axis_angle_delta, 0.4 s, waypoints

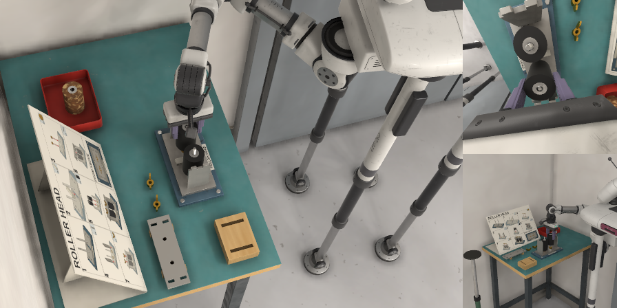R 645 105 119, 0 0 -100, 99 15 0, 51. Camera 848 1025 1701, -17 -46 -87, -98 18 9

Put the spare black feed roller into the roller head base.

position: -0.1 0.0 -2.6; rotation: 0.90 0.33 -0.28 0.1; gripper: 4.1
